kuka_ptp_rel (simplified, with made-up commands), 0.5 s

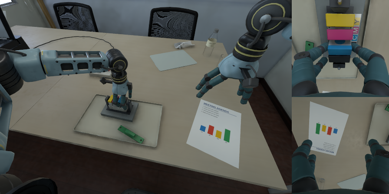R joints 126 42 -109 102 -64 91 145, 451 -166 261, 0 0 -100, 0 100 0, 112, tips 19 -66 131, 19 66 131, -19 66 131, -19 -66 131. L joints 102 44 -112 98 -83 76 49, 493 198 88, 0 1 -100, 100 -3 0, 37, tips 18 25 131, 19 -27 131, -19 -37 131, -19 37 131. Torso joints 607. Base. Camera 131 15 555, 65 13 -75, 20 -98 0

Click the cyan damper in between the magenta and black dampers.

L: PTP_REL {A1 -2.11, A2 6.54, A3 3.29, A4 0.11, A5 5.80, A6 -3.73, A7 -7.89}
L: GRIP(21.6)
